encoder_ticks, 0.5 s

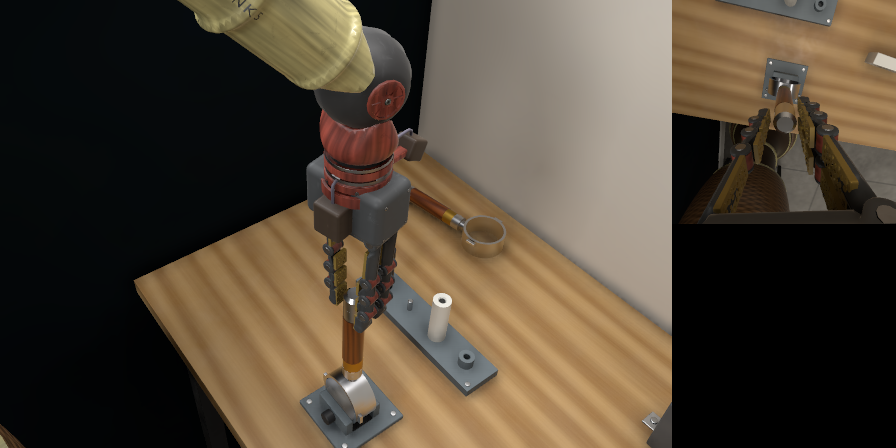R joints 23 12 21 103 0 44 160, 514 -202 232, 0 0 -100, -4 -100 0, 33. Torso joints 268. Base. Camera 117 -488 805, 57 45 -69, 62 -78 0
2306,2185,2290,3219,2046,2543,3864,33,268,0,0,2048

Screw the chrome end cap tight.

2306,2181,2296,3216,2047,2543,3146,33,268,0,0,2048
